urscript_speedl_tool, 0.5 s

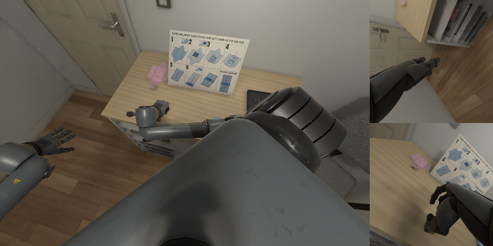R -127 615 366, 3 100 7, 29 -7 96, 14, tips 17 25 108, 26 67 109, 6 44 74, -13 40 67. L -576 564 142, -63 76 -15, -18 -33 -92, 47, tips 71 -87 87, 34 -145 94, 6 -155 99, -22 -148 93. Base. Camera 1529, 0 89 45, 100 0 0

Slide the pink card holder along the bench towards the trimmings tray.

speedl(in_tool([-0.001, 0.001, 0.001, 0.00, 0.00, 0.00]), a=5) # right
rq_move(218) # right
set_thumb([0.000, 0.000, 0.000]) # right
set_index([0.000, 0.000, 0.000]) # right
set_middle([0.000, 0.000, 0.000]) # right
set_ring([0.000, 0.000, 0.000]) # right
speedl(in_tool([-0.001, -0.002, -0.001, 0.00, 0.00, 0.00]), a=5) # left
rq_move(131) # left
set_thumb([0.000, 0.000, 0.000]) # left
set_index([0.000, 0.000, 0.000]) # left
set_middle([0.000, 0.000, 0.000]) # left
set_ring([0.000, 0.000, 0.000]) # left
set_base([0.000, 0.000, -0.635])
